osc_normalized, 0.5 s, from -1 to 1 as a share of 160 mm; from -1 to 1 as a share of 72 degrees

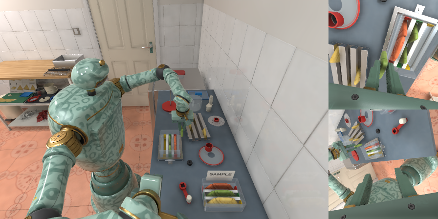R 483 -348 307, -3 71 -71, 0 -71 -71, 46. L 512 91 148, -1 11 -99, -98 -21 -1, 14. Base. Camera 574 -596 790, -18 78 -59, 98 20 -4

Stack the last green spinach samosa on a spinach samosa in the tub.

[0.000, 0.000, 0.000, 0.000, 0.000, 0.000, 0.16, -0.320, -0.380, 0.018, 0.277, 0.067, -0.021, 0.81, 0.000, 0.000, 0.000]
